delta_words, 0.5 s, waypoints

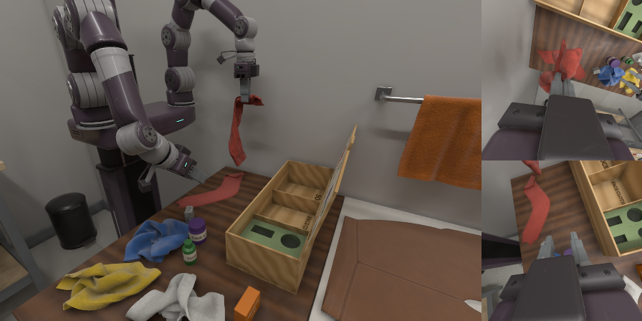R -132 316 594, 41 72 56, 81 0 -59, 35. L 17 134 855, 1 100 0, -38 0 -93, 5. Base. Camera 532, 0 41 91, 100 1 0

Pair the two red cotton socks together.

R left 6 down 4 near 6 tipnear 2 cw 8 tipleft 4 L right 6 down 8 away 14 ccw 15 close 5 B500500501
